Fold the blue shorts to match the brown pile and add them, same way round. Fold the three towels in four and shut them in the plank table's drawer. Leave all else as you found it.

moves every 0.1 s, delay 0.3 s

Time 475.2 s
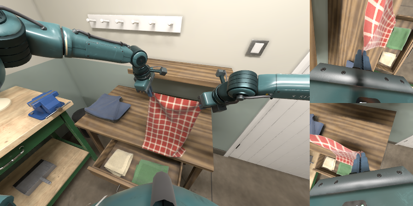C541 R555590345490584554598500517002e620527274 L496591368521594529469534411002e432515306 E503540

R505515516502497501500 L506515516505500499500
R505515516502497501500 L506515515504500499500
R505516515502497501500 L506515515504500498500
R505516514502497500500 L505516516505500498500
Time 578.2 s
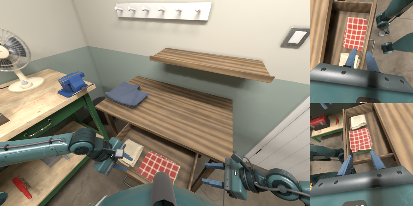C541 R552632292433566534546500589053e635560226 L473629299546589506456528415030e379567270 E503540

R511505499503500506500e498504485 L493505497503500498500
R516507500504500508500 L491506495503499498500
R517507500505501509500 L491506496504499498500
R516507499506501509504 L492507496504500498500
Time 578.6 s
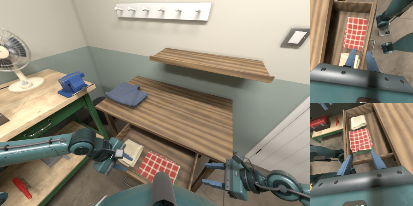C541 R554633292430562535546500589056e634563221 L472630298547588508456531416030e378567267 E503540

R515505499505500509500 L492506496503500499500
R511504499504500507500 L494504497502500499500
R505502500
hold
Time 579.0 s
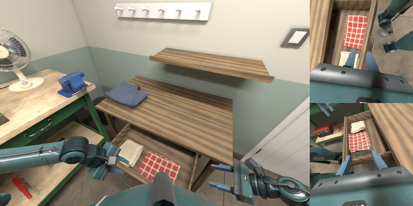C541 R560636292424551540546500589060e629572209 L469633297549586512457536417030e375565262 E503540

hold
hold
L497508496502500499500
L495516491505500498500
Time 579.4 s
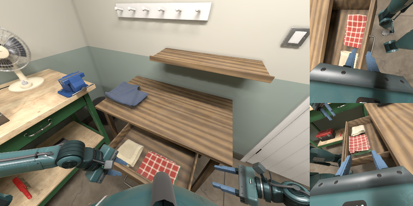C541 R562636292422547541546500589060e627575206 L467634296549586513457537418030e374565261 E503540

L494521488506500497500
L494522487506500497500
L495525488507499496500
L496526489508499496500
